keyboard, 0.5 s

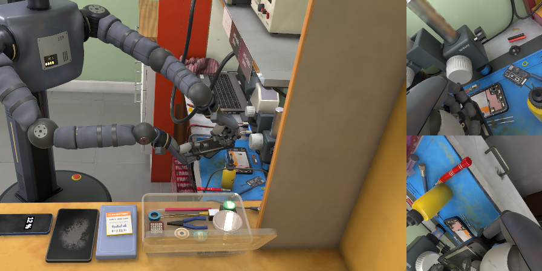R 93 850 1212, 93 -16 33, 19 98 -7, 1, tips 15 37 125, 21 53 126, 4 52 126, -12 50 120, -27 48 108. L 159 833 1220, 0 100 0, -95 0 -30, 0, tips 18 -36 105, 19 -58 107, 6 -43 74, -10 -40 65, -22 -39 59. Camera 1711, 6 55 83, 99 -10 0

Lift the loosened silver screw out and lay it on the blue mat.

R> x1 L> f4 w1 thumb 0 0 1 index 0 -1 1
